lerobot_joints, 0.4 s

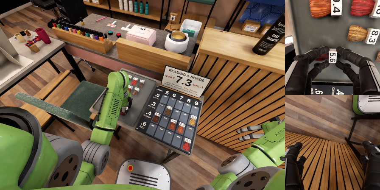R joints 48 -17 80 50 117 151 -21, 357 -504 75, 0 0 -100, 0 100 0, 126, tips 18 -74 147, 18 74 147, -18 74 147, -18 -74 147. L joints -3 -35 79 66 125 142 -65, 426 177 26, 0 0 -100, 97 -22 0, 14, tips 19 15 146, 18 -15 147, -18 -14 146, -18 15 146. Torso joints 654. Base. Head 10 56. Camera 102 12 689, 54 10 -83, 18 -98 0
{"right_j1.pos": 48.0, "right_j2.pos": -16.6, "right_j3.pos": 80.1, "right_j4.pos": 50.4, "right_j5.pos": 117.4, "right_j6.pos": 151.0, "right_j7.pos": -20.6, "right_grip.pos": 100, "right_thumb_x.pos": 18.5, "right_thumb_y.pos": -73.8, "right_thumb_z.pos": 146.7, "right_index_x.pos": 18.4, "right_index_y.pos": 73.6, "right_index_z.pos": 146.7, "right_middle_x.pos": -18.4, "right_middle_y.pos": 73.6, "right_middle_z.pos": 146.7, "right_ring_x.pos": -18.4, "right_ring_y.pos": -73.6, "right_ring_z.pos": 146.7, "left_j1.pos": -3.2, "left_j2.pos": -34.9, "left_j3.pos": 78.9, "left_j4.pos": 66.2, "left_j5.pos": 124.5, "left_j6.pos": 142.3, "left_j7.pos": -65.4, "left_grip.pos": 11, "left_thumb_x.pos": 18.7, "left_thumb_y.pos": 15.3, "left_thumb_z.pos": 146.2, "left_index_x.pos": 18.4, "left_index_y.pos": -14.6, "left_index_z.pos": 146.5, "left_middle_x.pos": -18.4, "left_middle_y.pos": -14.5, "left_middle_z.pos": 145.9, "left_ring_x.pos": -18.4, "left_ring_y.pos": 15.0, "left_ring_z.pos": 145.9, "t1.pos": 654.4, "forward.pos": 0.0, "left.pos": 0.0, "turn_left.pos": 0.0, "pan.pos": 10.4, "tilt.pos": 56.3}

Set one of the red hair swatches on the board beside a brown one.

{"right_j1.pos": 48.1, "right_j2.pos": -16.6, "right_j3.pos": 80.1, "right_j4.pos": 50.4, "right_j5.pos": 117.4, "right_j6.pos": 151.0, "right_j7.pos": -20.7, "right_grip.pos": 100, "right_thumb_x.pos": 18.5, "right_thumb_y.pos": -73.8, "right_thumb_z.pos": 146.7, "right_index_x.pos": 18.4, "right_index_y.pos": 73.6, "right_index_z.pos": 146.7, "right_middle_x.pos": -18.4, "right_middle_y.pos": 73.6, "right_middle_z.pos": 146.7, "right_ring_x.pos": -18.4, "right_ring_y.pos": -73.6, "right_ring_z.pos": 146.7, "left_j1.pos": -8.5, "left_j2.pos": -39.8, "left_j3.pos": 87.3, "left_j4.pos": 66.1, "left_j5.pos": 118.4, "left_j6.pos": 150.1, "left_j7.pos": -66.2, "left_grip.pos": 0, "left_thumb_x.pos": 18.7, "left_thumb_y.pos": 13.6, "left_thumb_z.pos": 145.5, "left_index_x.pos": 18.4, "left_index_y.pos": -11.5, "left_index_z.pos": 145.7, "left_middle_x.pos": -18.4, "left_middle_y.pos": -13.0, "left_middle_z.pos": 145.4, "left_ring_x.pos": -18.4, "left_ring_y.pos": 13.1, "left_ring_z.pos": 145.2, "t1.pos": 654.4, "forward.pos": 0.0, "left.pos": -0.1, "turn_left.pos": 0.0, "pan.pos": 10.3, "tilt.pos": 56.3}
